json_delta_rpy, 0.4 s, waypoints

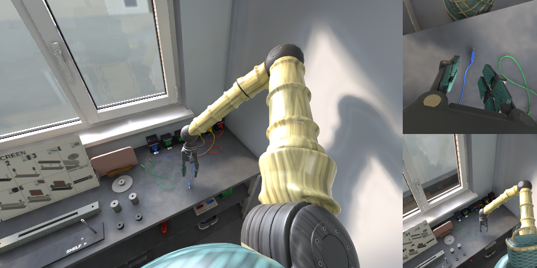R 556 -409 82, -17 19 -97, 76 65 0, 50. Camera 110 -61 845, 54 -53 -66, -70 -72 0

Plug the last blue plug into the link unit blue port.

{"arm": {"position": {"x": 0.2, "y": -0.6, "z": -8.5}, "rotation": {"roll": 0.4, "pitch": 0.0, "yaw": -0.1}}}
